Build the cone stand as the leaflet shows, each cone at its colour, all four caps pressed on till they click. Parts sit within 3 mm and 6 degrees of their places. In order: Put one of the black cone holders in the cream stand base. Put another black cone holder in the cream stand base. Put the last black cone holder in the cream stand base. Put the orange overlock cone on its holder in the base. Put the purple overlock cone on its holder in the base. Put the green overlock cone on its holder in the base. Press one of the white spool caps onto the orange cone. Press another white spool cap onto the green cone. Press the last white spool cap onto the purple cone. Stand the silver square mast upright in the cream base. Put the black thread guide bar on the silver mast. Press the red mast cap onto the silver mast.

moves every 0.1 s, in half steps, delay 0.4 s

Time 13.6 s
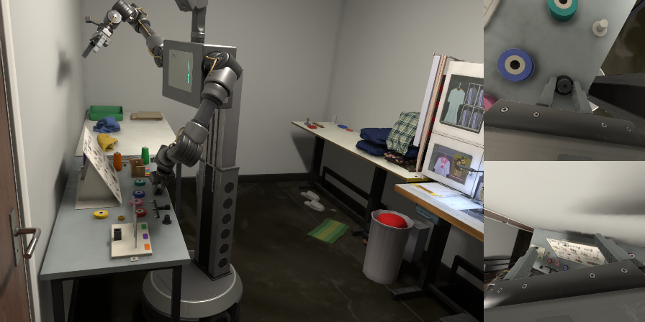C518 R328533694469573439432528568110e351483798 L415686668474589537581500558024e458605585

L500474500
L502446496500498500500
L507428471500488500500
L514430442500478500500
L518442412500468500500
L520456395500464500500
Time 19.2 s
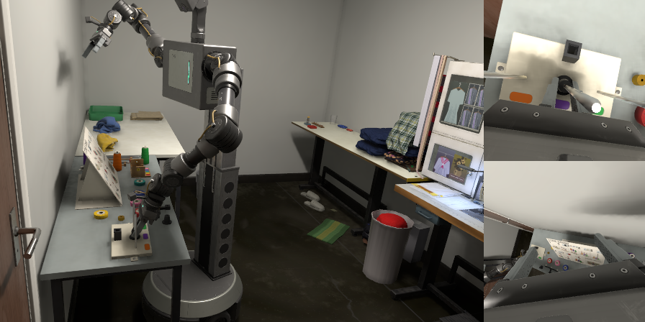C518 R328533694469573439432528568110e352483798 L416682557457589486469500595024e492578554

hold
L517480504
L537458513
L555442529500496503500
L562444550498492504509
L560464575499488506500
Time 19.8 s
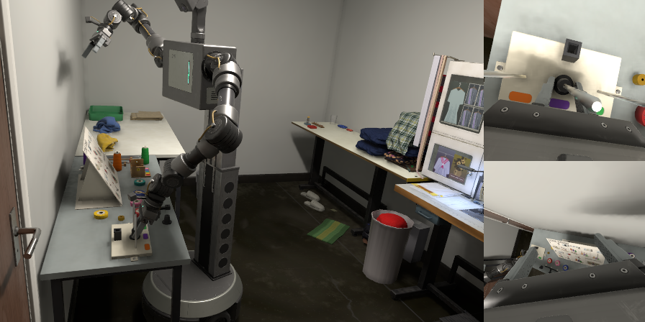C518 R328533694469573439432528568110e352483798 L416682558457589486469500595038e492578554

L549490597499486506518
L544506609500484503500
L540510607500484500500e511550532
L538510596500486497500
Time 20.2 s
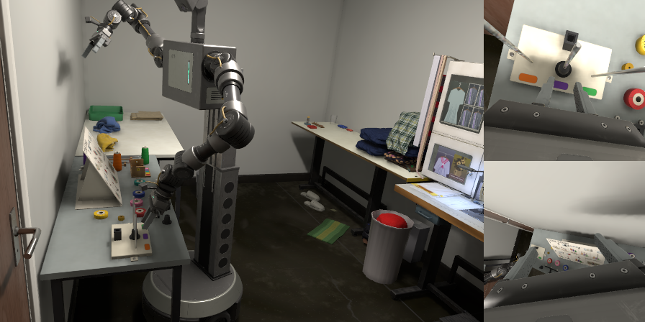C518 R328533694469573439432528568110e352483798 L426672563456588484466500594038e504572552

L532508580502488496500
L525508562503490495500
L517506543502494496500
L509502521
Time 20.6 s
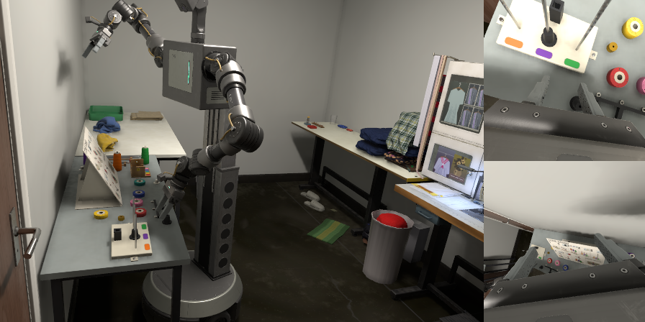C518 R328533694469573439432528568110e352483798 L436672584456587479457500590056e510579557

hold
hold
hold
hold
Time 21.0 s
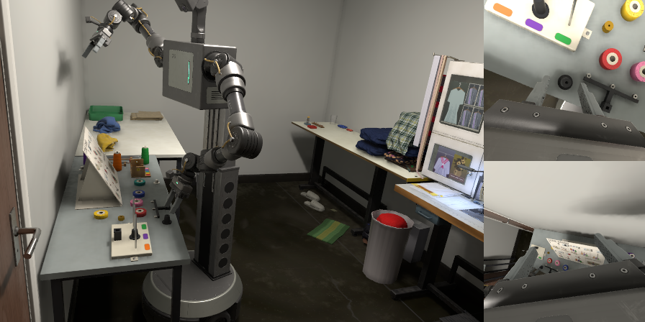C518 R328533694469573439432528568110e352483798 L441673597461589477450500587056e511587563

L492518499500498500494
L485536497500498500490
L485546497
L489542496
L494538499
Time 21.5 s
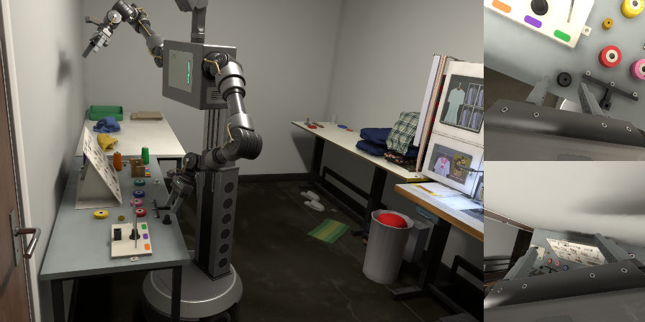C518 R328533694469573439432528568110e352483798 L442673598461589477450500587056e511587563

L497532500
L500520500
hold
hold
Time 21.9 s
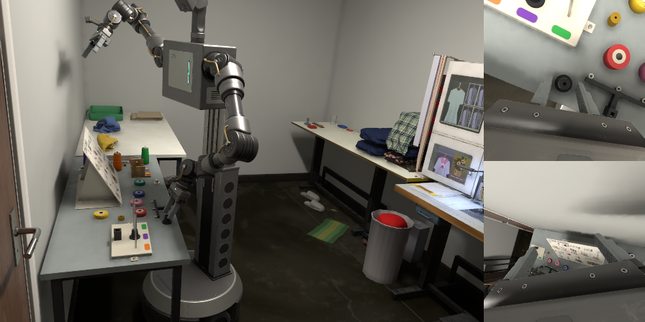C518 R328533694469573439432528568110e352483798 L439682597461589477450500586046e507591565

L500500500500500500469
hold
hold
hold
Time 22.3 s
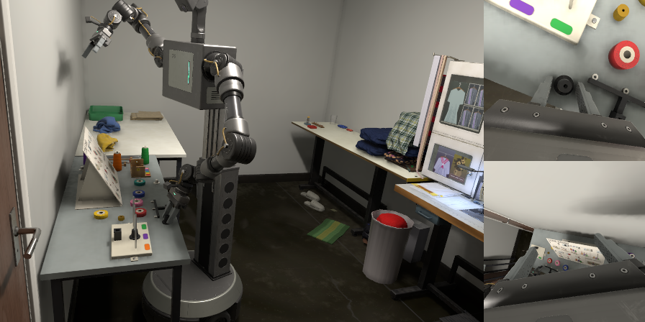C518 R328533694469573439432528568110e352483798 L439686597461589477450500586046e506593567

hold
hold
hold
hold
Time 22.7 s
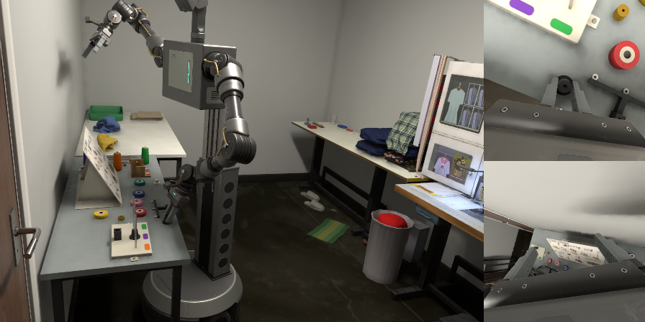C518 R328533694469573439432528568110e352483798 L439686597461589477450500586024e506593567

L500472500
L497444497
L482428476
L468428449500498503500e498446457
L463434421498494504500e496436454
L468442405498492504500e498434457
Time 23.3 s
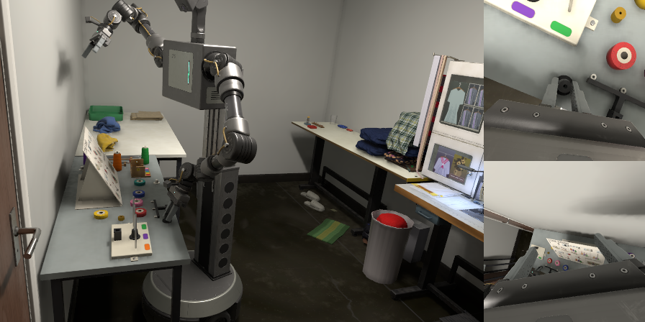C518 R328533694469573439432528568110e352483798 L439682597461589477450500586024e507592566

L478442399498492501500
L484440399498490501500
L490436400500488500500
L493434404502488499500
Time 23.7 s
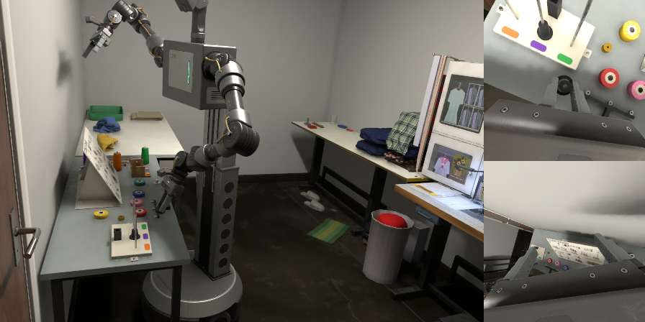C518 R328533694469573439432528568110e352483798 L433670588460588475448500585024e507582559

L498430406502486496500
L501432411503486495500
L502446423502488496500
L501468442502490496500
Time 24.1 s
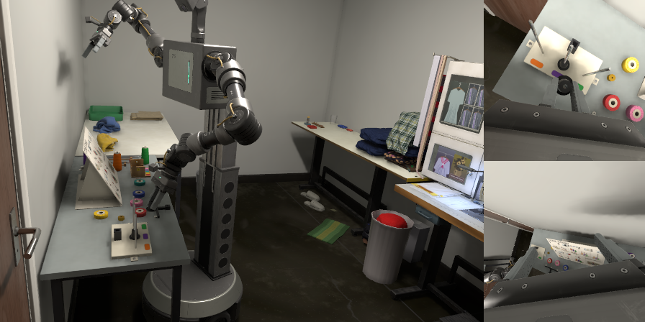C518 R328533694469573439432528568110e352483798 L429656565460587472441500581024e508569552

L495496463
L491516479
L492518491
hold
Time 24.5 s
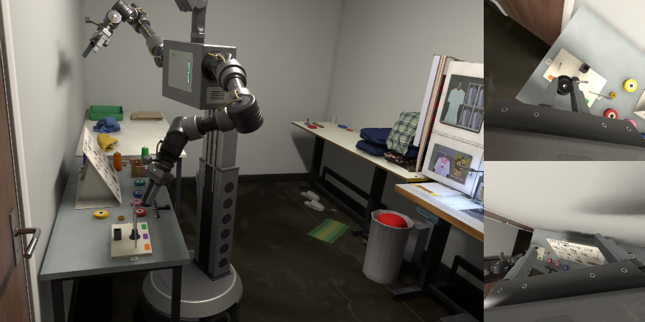C518 R328533694469573439432528568110e352483798 L429643548465589470434500575024e509558547

hold
hold
hold
hold
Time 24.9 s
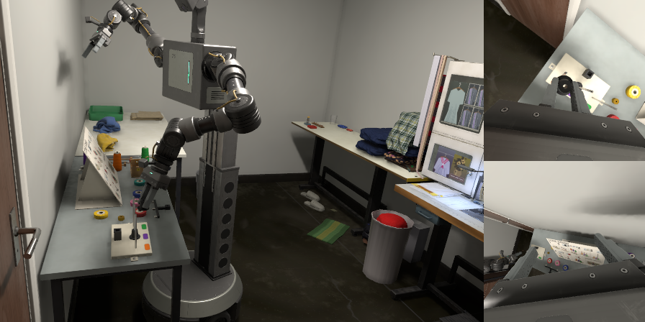C518 R328533694469573439432528568110e352483798 L427645543466589470433500574024e507558547

hold
hold
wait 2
L485506489
L471512477
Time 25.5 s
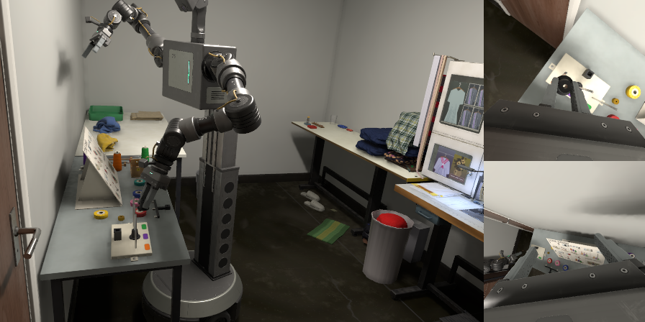C518 R328533694469573439432528568110e352483798 L427645543466589470433500574024e507558547

L471516477
L480518485
L491520492
L497526497
L501540502e491516505
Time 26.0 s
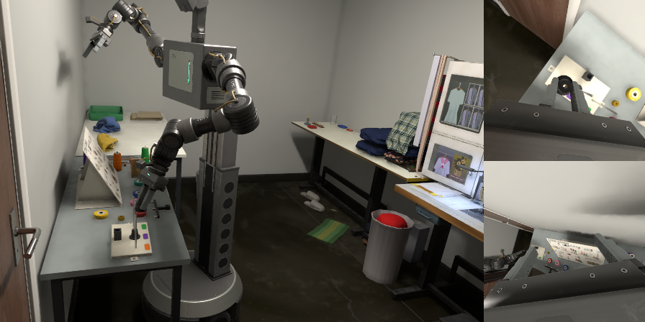C518 R328533694469573439432528568110e352483798 L425646541466589470433500574024e505559547

L500558500e488524507
L500568500
L500574500
L500574500
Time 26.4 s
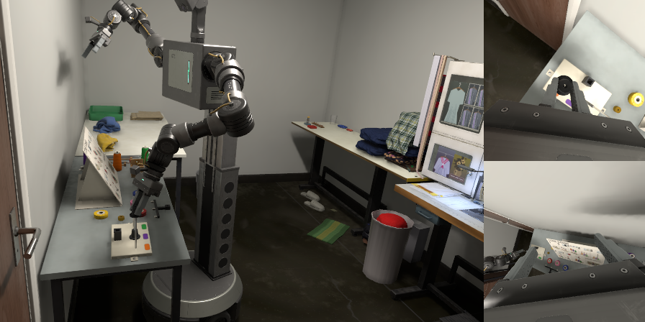C518 R328533694469573439432528568110e352483798 L422651539466589470433500574024e502562547

L501572502
L501566502
L501560502
L500546500
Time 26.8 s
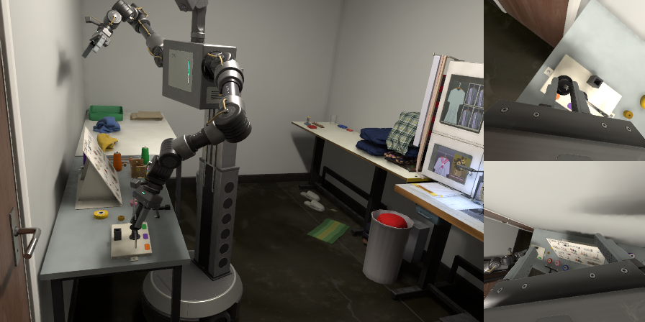C518 R328533694469573439432528568110e351483798 L422664539467589470433500574024e499568549

L500532500
L500516500
hold
hold
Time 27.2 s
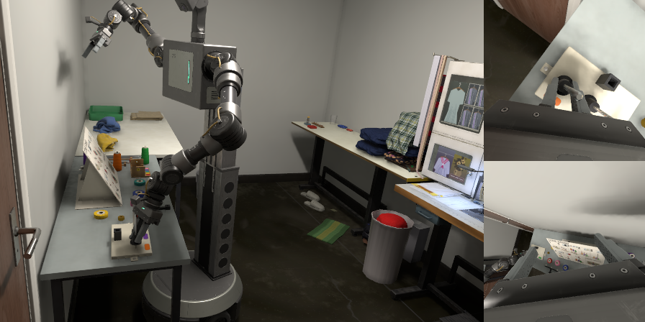C518 R328533694469573439432528568110e351483798 L422678539466589470433500574024e496576553

hold
hold
L500502500500500500514
hold
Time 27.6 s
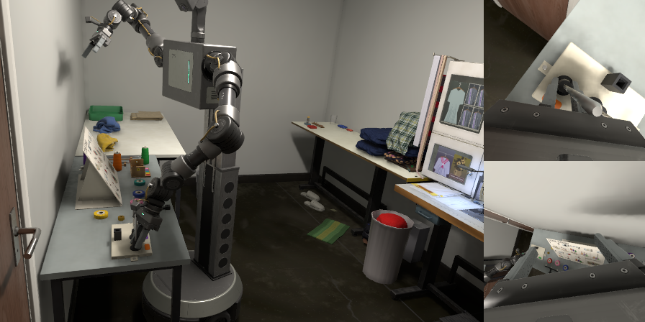C518 R328533694469573439432528568110e351483798 L422682539466589469433500574024e494578554

hold
hold
hold
hold
R486522499501496502500 L513480513
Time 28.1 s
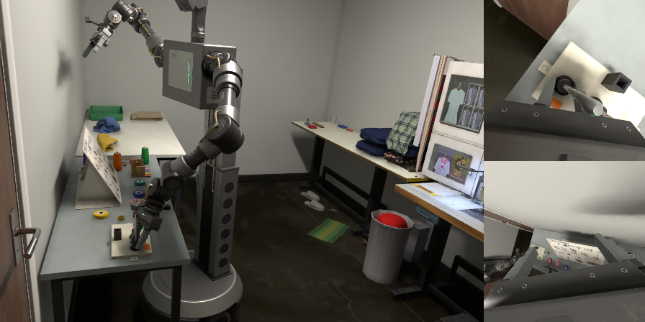C518 R328533694469573439432528568110e351483798 L422683539466589469433500574034e494579554

R470546499503492503500 L529456525
R456572503504488502500 L545432533498496501500
R449588511504484502495 L554418533498492501500
R450596528505484503500 L560408523497486503500
R458598543504484505489 L564402509495482504500
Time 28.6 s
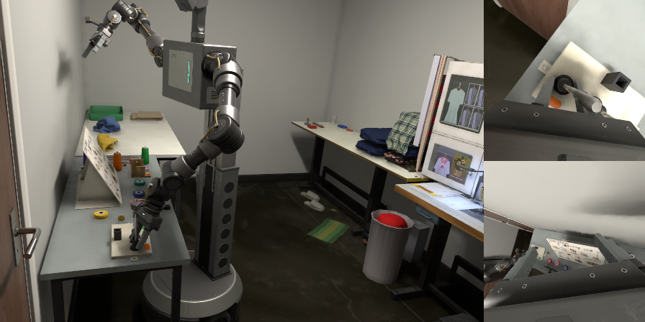C518 R327534694470573439432528567110e351484798 L423681540466589470433500574038e495578554

R464596553504484505500 L570402499495480507500
R469594560505486506495 L573404494494480505500
R474594563507486505500 L578408487494478505500
R477594563507488505494e515660521 L580412481494478505500
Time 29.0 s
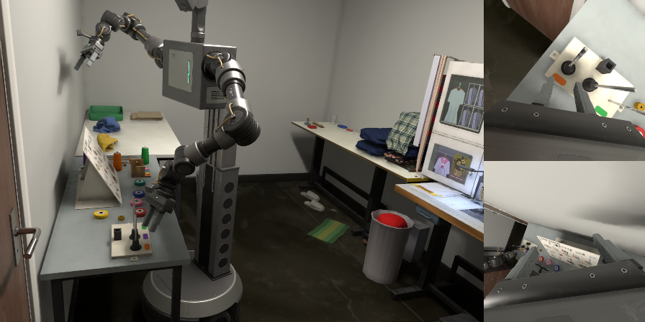C518 R317551696475575439425524561105e343498800 L433666546467588466429500571038e509568551

R480598558507488505500e524648514 L586420473495478504500
R485602554508490504495e532614510 L590426467494478502500
R491606546508490504500e535588508 L594432463493480504500
R496608539508492504495e535568508 L596438462493480504500
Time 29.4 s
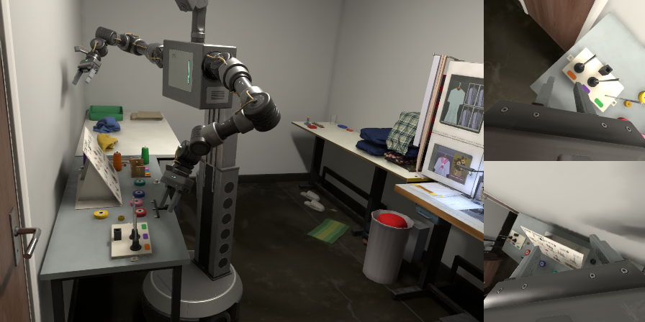C518 R311571708479576439418520553094e344526808 L448646545469585458420500560038e524554552

R501612533508492504500e534562506 L599438462494478502500
R502612527509494505494e533560502 L593432465494478502500
R505614522509494505500e529556497 L591426469493480504500e561426561
R508614516508496504495 L585426474491480502500e554430565
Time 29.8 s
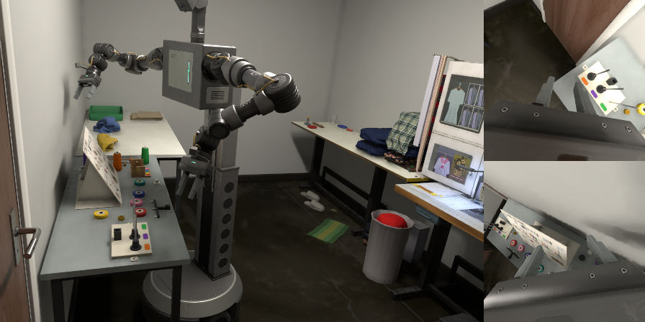C518 R307592719482578440413516547083e350552810 L466630539473583450412500547038e540538557

R513614513510496502500 L577434480493482501500e547444563
R516614507510498502494 L565442485496484501500e533450553
R517616504511498504500 L548456489496488501500
R515616503511498504495 L534468490497492500500
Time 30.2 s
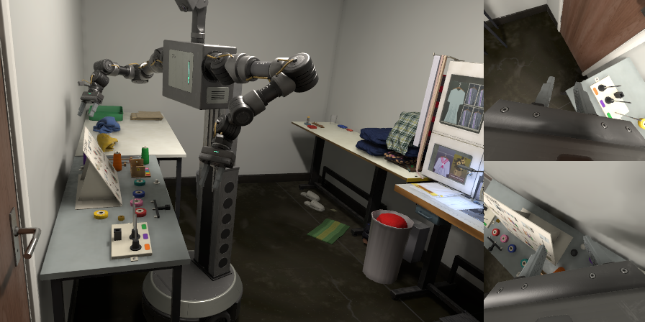C518 R308616724483581444410511543072e356565811 L486616531480580443406500533038e553521568

R515614503510500502500 L516484494
R515612503510500502500 L506494498
R517602504510500502500e532556473
R514586504508500504500e530548473
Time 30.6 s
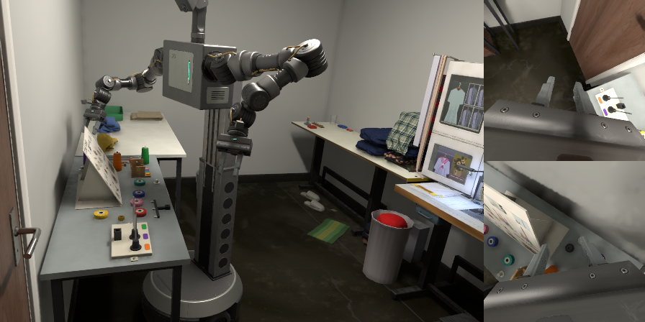C518 R311640726483585449409507541061e362577808 L499604528486577438403500522038e561511579

R511568504507500502500e522536479
R505548503
R504526502503500500500
L500500500
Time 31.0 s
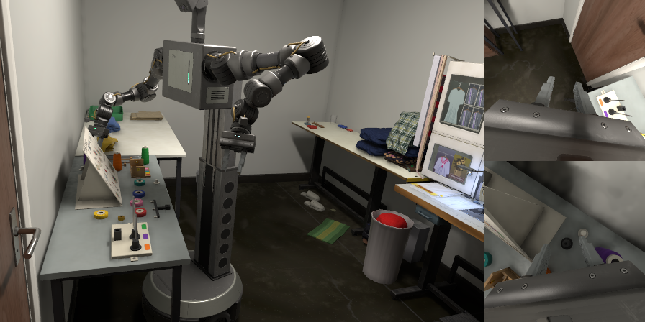C518 R314662727483588455409502540056e368588802 L501602528487577437402500521038e562508581

hold
R500500500
hold
hold
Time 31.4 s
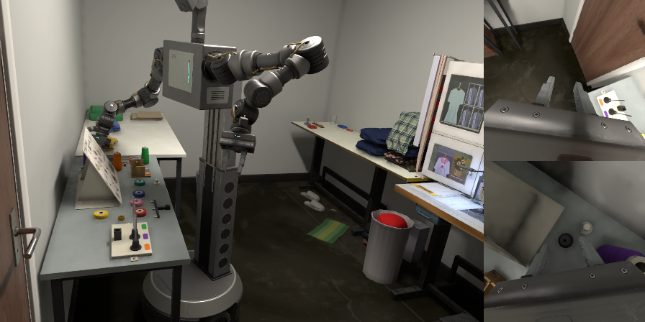C518 R316673727482589458408500540056e371594799 L501602527487577437402500521038e562509581

R496518493500500500494
R496536485500502500490
R496544485
R497542490
R496538495
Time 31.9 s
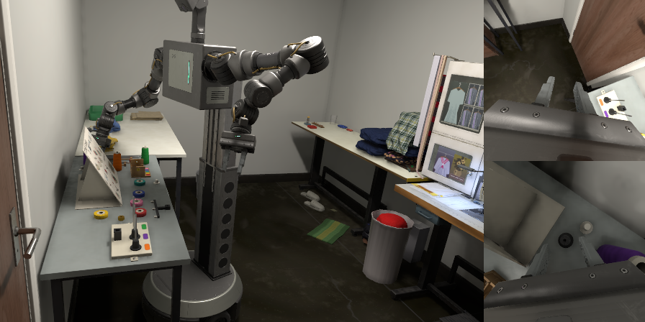C518 R316673727482589458409500540056e371594799 L501602527487577437402500521038e562509581

R499532498
R500520500
hold
hold
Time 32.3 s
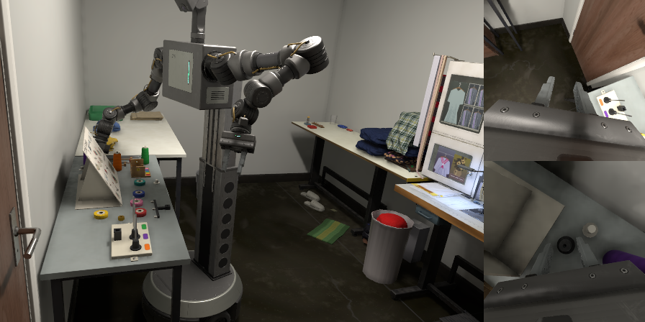C518 R315682725482589459409500541046e371599794 L501602527487577437402500521038e562509581

R500498500500500500469
hold
hold
hold
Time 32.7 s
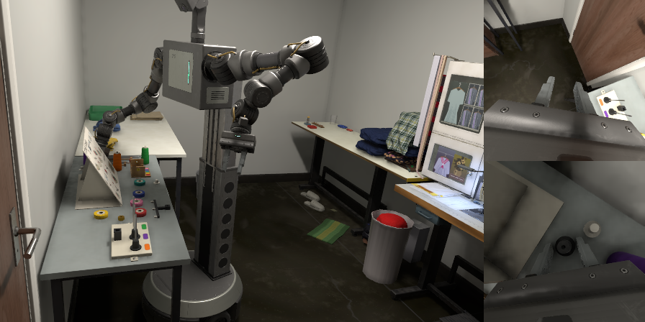C518 R315686725481589459409500541046e371600792 L501602527487577437402500521038e562509581

hold
hold
hold
hold
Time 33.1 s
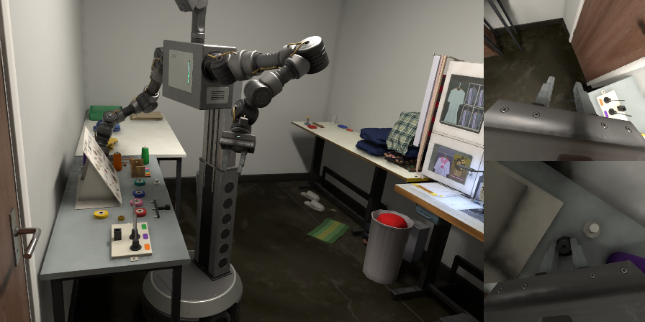C518 R315686725481589458409500541024e371600792 L501602527487577437402500521038e562509581

R500476500
R500448500e498482520
R498418501497498503500e496470532
R499402498493496504500
R496392498490496503500
R495388497487496503500
R493388495485496504500e488448539
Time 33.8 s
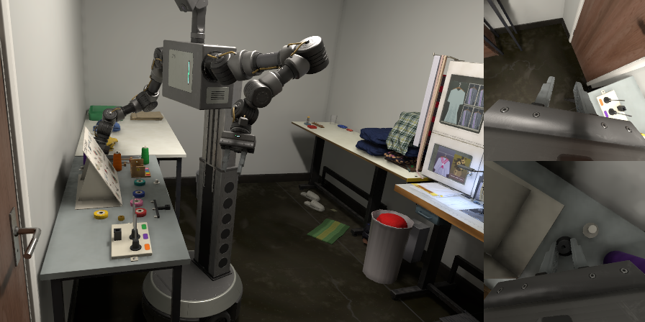C518 R315683725481589459409500541024e371598794 L501602527487577437402500521038e562509581

R493388495485496504500e488448536
R493388495488496505500e486444533
R493388495488494505500e483442530
R494388492488494505500e485446526
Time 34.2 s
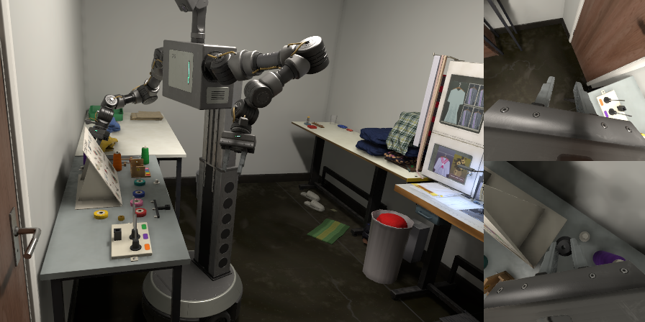C518 R314659724480586453408500539024e368588803 L501602527487577437402500521038e562509581

R495388488487496503500
R502390480488496502500
R507394471490494503500
R515404452491494502500
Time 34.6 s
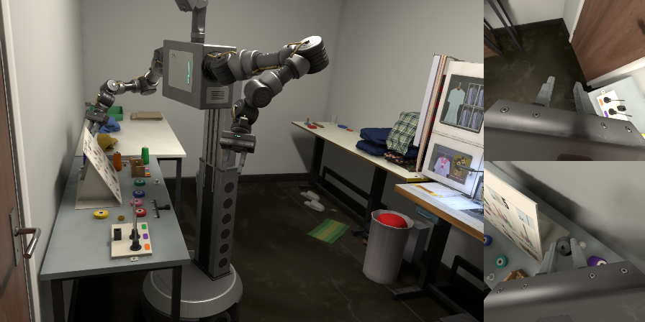C518 R313636723478580445407500536024e366577810 L501602527487577437402500521038e562508581

R522418435491494502500
R530442423494494502500
R533466418494496502500
R535482419496496501500
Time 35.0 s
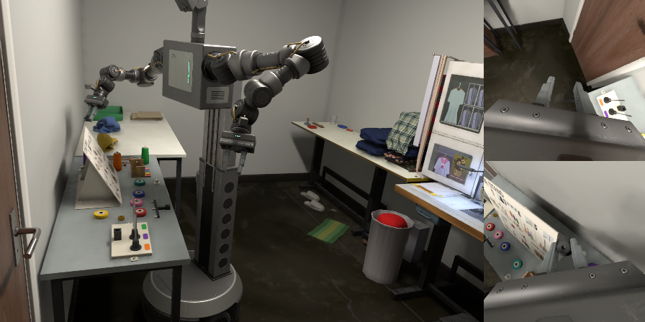C518 R313613720478575438406500533024e362567813 L501602528487577437402500521038e562509581

R534496425494496499500
R525500446
R514502473
hold
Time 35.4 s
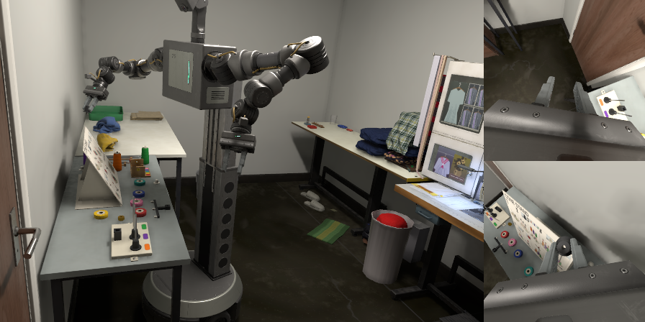C518 R318601707479573435405500530024e350557809 L501602527487577437402500521038e562509581

R500500500
hold
hold
B500500502
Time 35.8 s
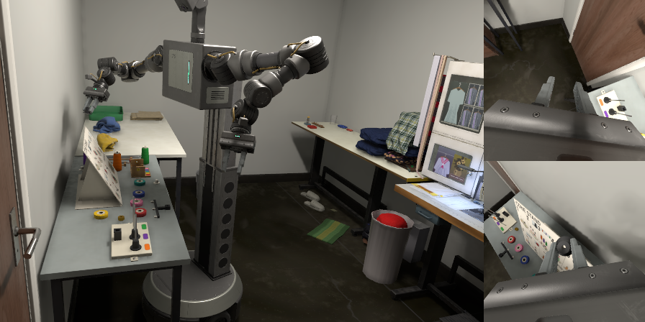C518 R323600694480571432404500529024e343562801 L501602527487577437402500521038e562509581

B500500512
B500500529
R502500499 L503500500 B500500546
L506500501 B500500556
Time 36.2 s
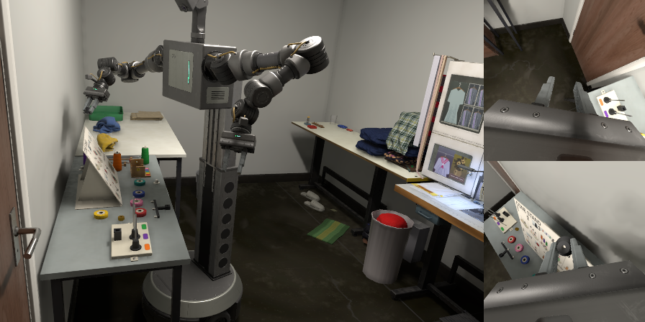C518 R323600694480571432404500529024e343562801 L501602528487577437402500521038e562509581

B500500556
B500500549
B500500535
L497498500 B499500517
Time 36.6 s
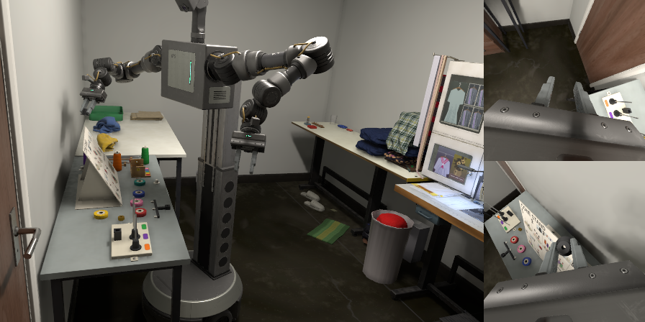C518 R324600683486571431402501521024e335562791 L515602531492577436401500513038e571509589

R498500504 L494498499
hold
hold
hold
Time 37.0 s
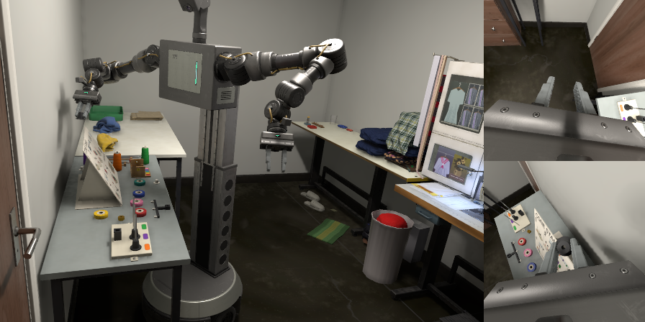C518 R328600662496571429400500506024e323562770 L540602541501577436400500498038e586508607

R516508476500494500500
R533518452500490500500
R548526429500484500500
R556530414500480500500
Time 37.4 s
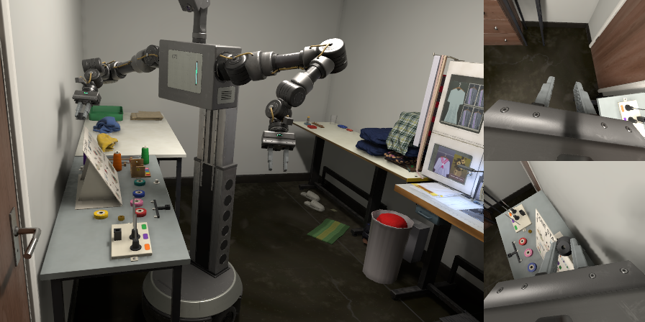C518 R328600662497571429400501505024e323562770 L540601542502577436400500498038e586508608

R566534407500480500500e500566383
R571536407500480500500e502550387
R575534412501482502500e502536389
R576534416503484500500e506530391
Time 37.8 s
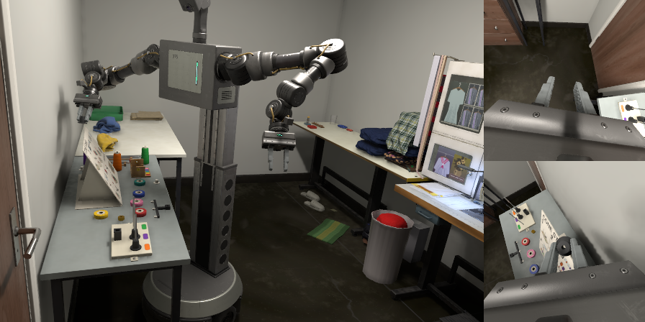C518 R334603653501571429400500499024e321571760 L540601542502577436400500498038e586508608

R577534421504486502500e518532389
R580536421506488501500e523524390
R582538424507490502500e523514390
R585538427508494504500
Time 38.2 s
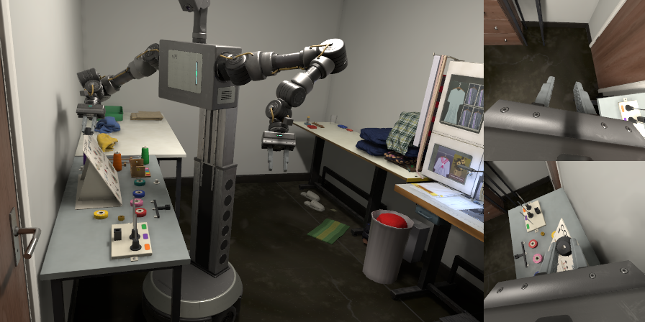C518 R346610636510571430401501486024e321583736 L540602541502577436400500498038e586509608

R586538431510496502500e538510388
R587538433513498503500e539498387
R589540435514500504500
R590540439514502504500
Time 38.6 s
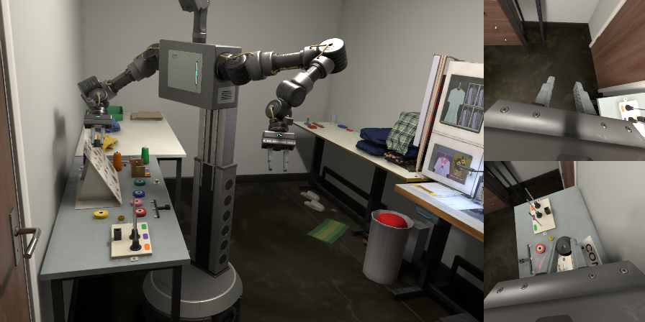C518 R362617619516573434403500477024e325587713 L540601541502577436400500498038e586508608

R591542440514502504500e566488391
R589540442515504506500e568480394
R585540446517506504500
R580538449515506503500
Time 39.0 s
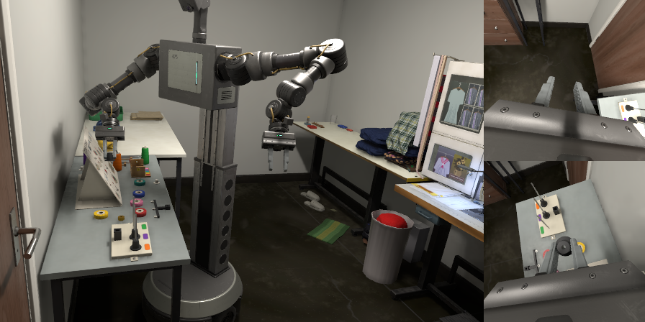C518 R382626603516579441403500474024e333589690 L540602541502577436400500497038e586508608

R564538458513506503500
R544536466508504504500
R522534474
R509530482
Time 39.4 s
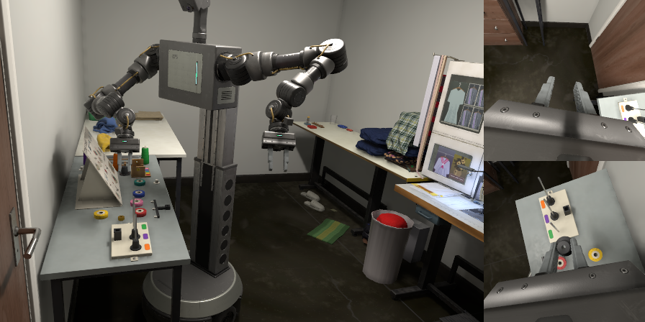C518 R400635590512586450403500477024e348586668 L540602541502577436400500497038e586508608

R501518492
hold
hold
hold
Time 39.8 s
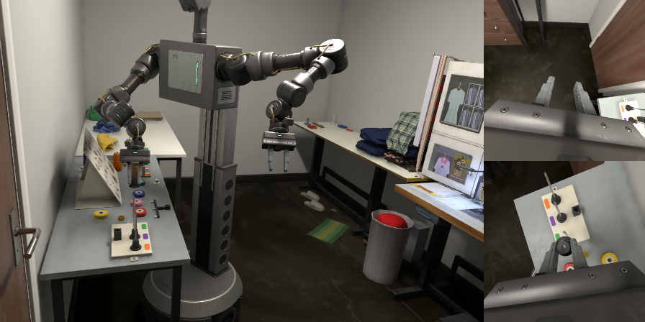C518 R410643582509589456402499480024e361586658 L540602541502577436400500498038e586508608

hold
hold
hold
hold
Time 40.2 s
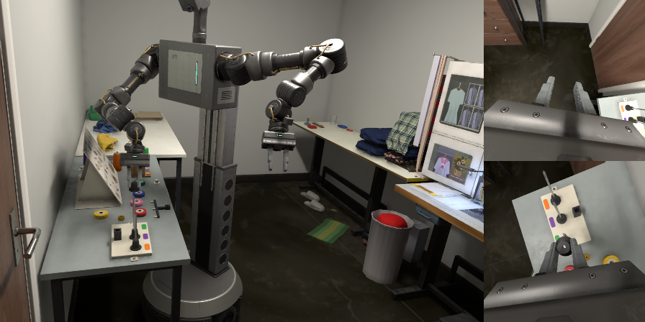C518 R410645581509589456402500479024e361586658 L540602541502577436400500498038e586508608

R503506482
R506512466
R506516466
R503518479
R500522490
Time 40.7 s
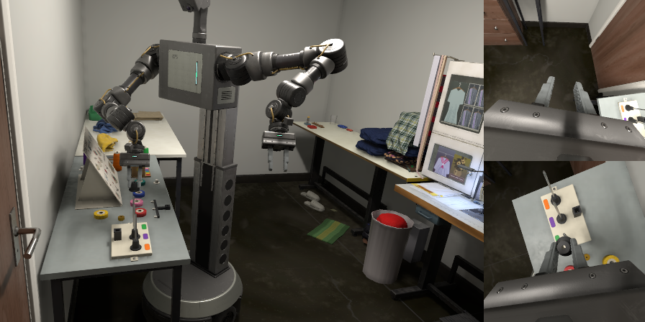C518 R410645581509589456402500479024e361586658 L540602541502577436400500498038e586508608

R499526498
R500542503
R501558502
R501570502
